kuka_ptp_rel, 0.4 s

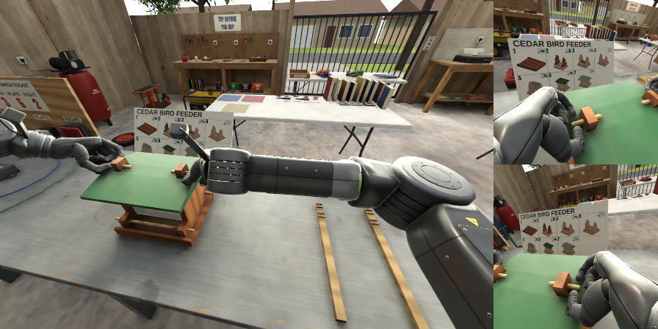R joints 98 2 -84 100 43 -66 127, 453 238 193, 3 74 -68, 100 -4 0, 9, tips 18 29 106, 18 64 108, 6 43 72, -10 42 62, -22 41 57. L joints 72 89 -54 81 132 -70 -1, 452 466 195, -4 -68 -73, -100 6 0, 10, tips 17 -29 107, 18 -64 108, 6 -44 72, -10 -40 62, -22 -40 57. Torso joints 231. Base. Head 10 31. Camera 131 19 493, 78 15 -60, 17 -98 -1

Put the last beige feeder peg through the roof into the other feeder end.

R: PTP_REL {A1 0.30, A2 0.59, A3 0.38, A4 0.46, A5 0.56, A6 -0.15, A7 -0.33}
R: GRIP(14.5)
R: SET_thumb({thumb_x -0.5, thumb_y -5.4, thumb_z 0.5})
R: SET_index({index_x -0.6, index_y 6.0, index_z 0.3})
R: SET_middle({middle_x 0.0, middle_y 0.0, middle_z 1.1})
R: SET_ring({ring_x 0.0, ring_y -1.1, ring_z 2.1})
R: SET_little({little_x 0.3, little_y -0.6, little_z 1.0})
L: PTP_REL {A1 0.45, A2 -0.35, A3 0.41, A4 -1.00, A5 -0.35, A6 -1.08, A7 0.02}
L: GRIP(13.4)
L: SET_thumb({thumb_x 0.0, thumb_y 4.2, thumb_z -0.5})
L: SET_index({index_x -0.5, index_y -5.1, index_z -0.9})
L: SET_ring({ring_x 0.1, ring_y -0.9, ring_z 2.6})
L: SET_little({little_x -0.1, little_y 0.3, little_z 1.2})
